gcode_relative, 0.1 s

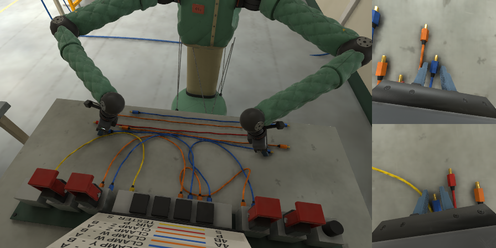R 805 -398 16, 7 -50 -87, -99 -14 0, 28. L 793 333 15, 3 50 -86, 100 -6 0, 31. Base. Camera 1254 53 764, -59 -8 -81, -15 99 1

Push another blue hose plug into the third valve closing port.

T1 G91 G1 X-1.5 Y7.5 Z0.1
